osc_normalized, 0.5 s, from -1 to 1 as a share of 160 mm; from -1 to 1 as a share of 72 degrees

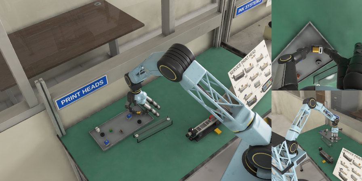R 784 -100 33, 0 -3 -100, -90 -44 1, 45, tips 0 -35 176, 30 121 160, 0 33 178, -30 121 160. Base. Camera 52 789 1279, 47 -56 -68, -81 -57 -8

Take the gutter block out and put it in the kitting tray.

[-0.140, -0.059, 0.224, -0.003, -0.013, -0.059, 0.46, 0.000, 0.025, 0.001, 0.000, 0.006, -0.006, 0.000, -0.016, 0.000, 0.000, 0.006, -0.005, 0.000, 0.000, 0.000]
